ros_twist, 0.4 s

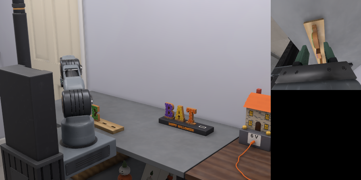R 416 505 129, 0 -14 -99, 100 -6 0, 46. Base. Camera -773 -1086 679, 71 65 -26, 67 -74 -2

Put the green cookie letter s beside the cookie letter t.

twist: {linear: {x: 0.002, y: -0.002, z: -0.087}, angular: {x: 0.00, y: 0.00, z: 0.00}}
gripper: {position: 0.030}
cmd_vel: {linear: {x: 0.000, y: 0.000}, angular: {z: 0.000}}
